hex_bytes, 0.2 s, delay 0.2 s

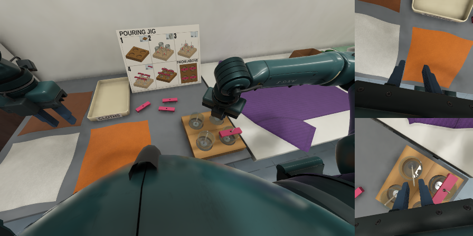R 152 338 283, 18 94 29, 85 0 -53, 22. L -344 284 213, 0 100 0, 98 0 20, 39. Base. Head -12 52. Camera 446, 0 78 62, 100 0 0

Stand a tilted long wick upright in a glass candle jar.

80280183C800800800CDD800800800800800800A54800800800800800
